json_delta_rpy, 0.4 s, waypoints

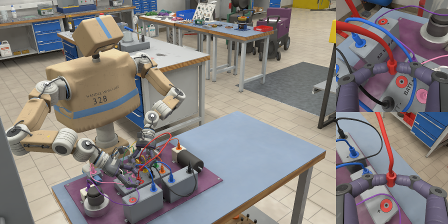R 587 -245 183, 65 51 -57, 66 -75 9, 9, tips 0 -14 130, 0 11 130. L 463 -140 122, 42 -70 -58, -89 -44 -11, 9, tips 0 13 130, 0 -12 131. Base. Camera 1305 -797 906, -64 63 -44, 72 69 -4

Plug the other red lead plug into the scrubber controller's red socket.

{"right": {"position": {"x": -16.2, "y": -8.6, "z": -32.2}, "rotation": {"roll": 7.3, "pitch": -0.5, "yaw": -1.8}, "grip": 0.00, "thumb": {"thumb_x": 0.0, "thumb_y": 12.0, "thumb_z": -7.0}, "index": {"index_x": 0.0, "index_y": -19.2, "index_z": -13.5}}, "left": {"position": {"x": -8.9, "y": -7.5, "z": -25.5}, "rotation": {"roll": -7.7, "pitch": 3.0, "yaw": 2.8}, "grip": 0.00, "thumb": {"thumb_x": 0.0, "thumb_y": -24.6, "thumb_z": -19.4}, "index": {"index_x": 0.0, "index_y": 36.3, "index_z": -33.4}}, "base": {"forward": 0.1, "left": -0.2, "turn_left": -0.1}}
